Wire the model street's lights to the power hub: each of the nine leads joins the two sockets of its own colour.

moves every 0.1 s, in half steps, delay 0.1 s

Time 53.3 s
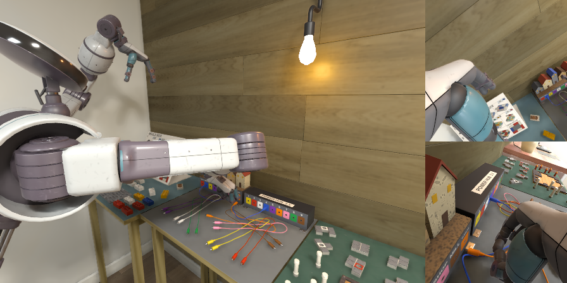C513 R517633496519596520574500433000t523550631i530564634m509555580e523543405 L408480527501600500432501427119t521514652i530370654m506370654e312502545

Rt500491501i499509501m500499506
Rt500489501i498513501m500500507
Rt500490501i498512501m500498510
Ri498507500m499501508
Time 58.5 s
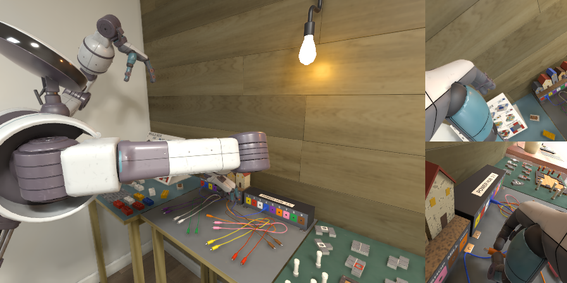C513 R517632495518596521575500434000t525544633i528569636m509556579e524543403 L408480527501600501432501427119t521514652i530370654m506370654e313502545

R501506504t501509496i502491495
Rt501507497i502493496
hold
hold
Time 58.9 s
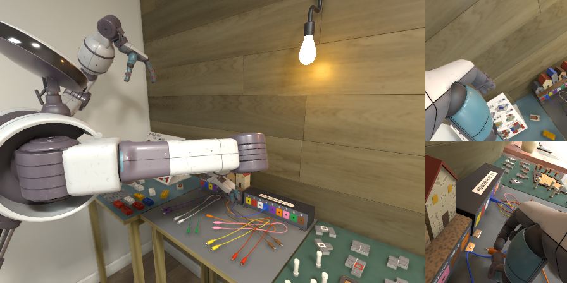C513 R518633496518596520574500433000t524544633i528569636m509556579e523544405 L408480527501600501432501427119t521514652i530370654m506370654e313502545

hold
hold
hold
hold
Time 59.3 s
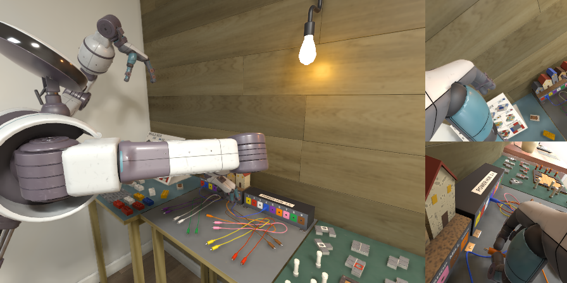C513 R518633496518596520574500433000t525544633i528569636m509556579e523544405 L408480527501600501432501427119t521514652i530370654m506370654e312502545

hold
R510502510500502500500
R519504521499504501500e494498517
R526506528497506503500e491498522
R524504529498506504500
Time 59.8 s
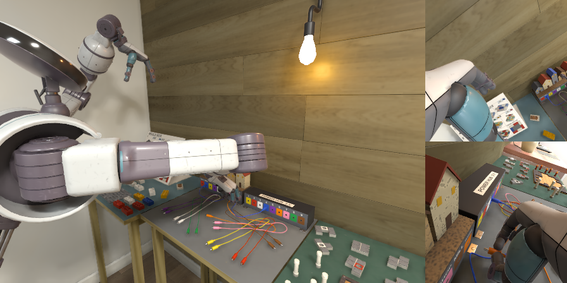C513 R519634498518596520573500432000t524544633i528569636m509556579e523544406 L408480527501600501432501427119t521514652i530370654m506370654e313502545

R519502523499504501500
R512500513500502500500
R507500507500502500500
R504500504
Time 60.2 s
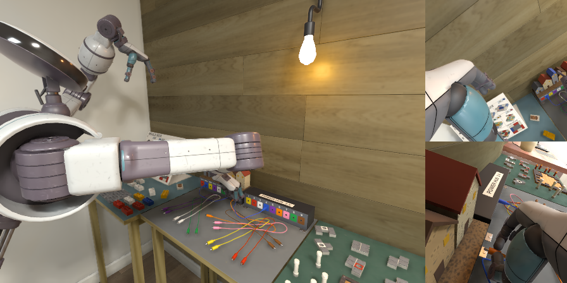C513 R524634502517597518571500430000t524544633i528569636m509556579e521544410 L408480527501600501432501427119t521514652i530370654m506370654e312502545

R504500504
R505500506
R505500506
R507500507i501492495
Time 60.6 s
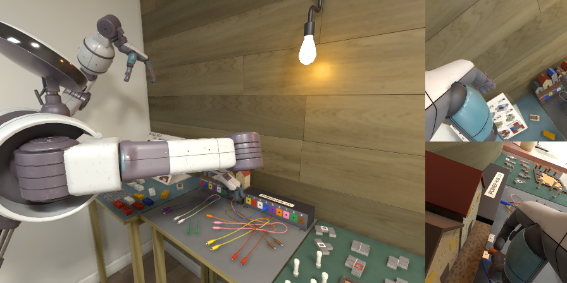C513 R524634503517597518571500429000t524544633i528569636m509556579e521544411 L408480527501600501432501427119t521514652i530370654m506370654e312502545

R507500507t501509496i501491494
R508500509t501510495i501489493
R508500509t502511494i502488492
R510500510t503513494i503486492
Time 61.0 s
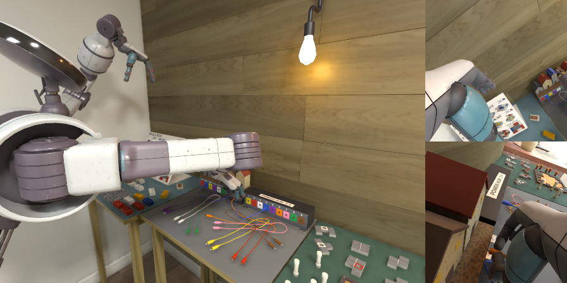C513 R525634504517597518571500429000t523545633i527569636m509556579e520544411 L408480527501600501432501427119t521514652i530370654m506370654e312502545

R511500512t504514493i503485491
R510500510
R507500507
R507500507
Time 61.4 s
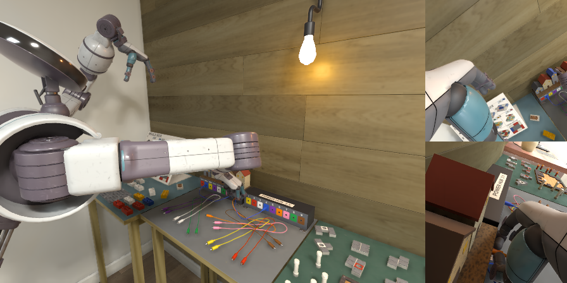C513 R526634505517597517570500429000t522545633i530569636m509556579e520544412 L408480527501600501432501427119t521514652i530370654m506370654e313502545

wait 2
R503500503t503507497i500492495
R500500500t501500500i500499500
R499500499t500499500i500501500
hold
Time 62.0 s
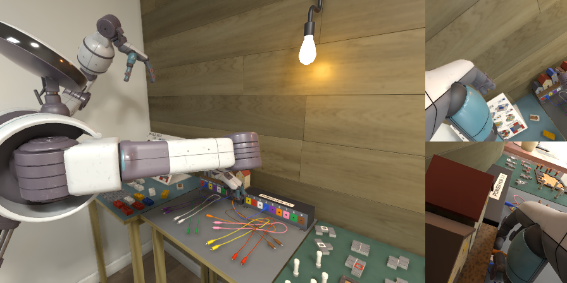C513 R526634505517597518570500429000t521545633i530569636m509556579e520544412 L408480527501600501432501427119t521514652i530370654m506370654e312502545

R493502493501500499500t500499500i500501500
R488502487504500496500t500498500i500501500
R484502482506500495500t500495500i500505500m500500501
R485500484506500495500t501495500i499507499m500499506
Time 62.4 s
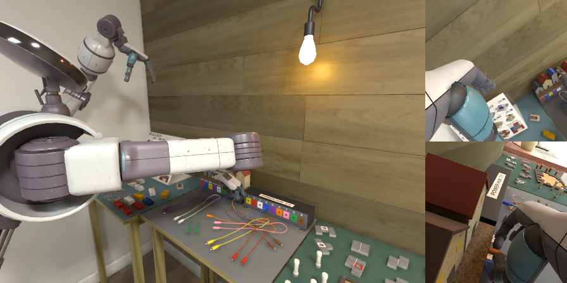C513 R525635503519596520571501429000t521543633i530571637m509556579e521544410 L408480527501600500432501427119t521514652i530370654m506370654e312502545

R490500490t502498500i498505499m500500507
Ri497502499m500500507
Rt502501500i498499500m500500507
Ri498499500m500499506
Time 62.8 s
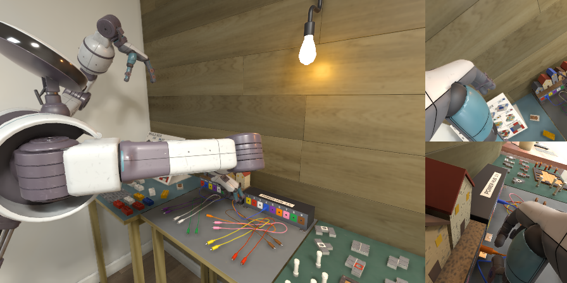C513 R523634502521595522570501429006t523540633i528577636m509556586e521545409 L408480527501600501432501427119t521514652i530370654m506370654e312502545

R499500499t501499500i499501500m500499505
R496496496t500498500
R490490490i500502500
R484482480
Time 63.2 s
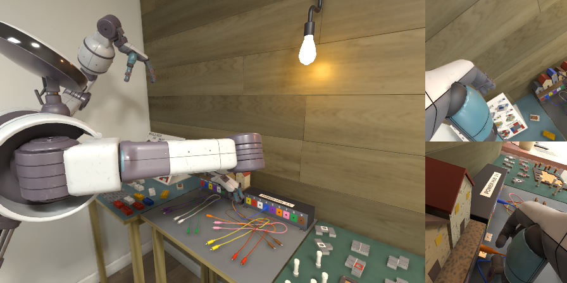C513 R523634501521595521570501429006t524539633i526577636m509554592e521544409 L408480527501600501432501427119t521514652i530370654m506370654e312502545

R476480471500494500500
R469486461500468500500
R468492454497442500500
R472496452497424500500
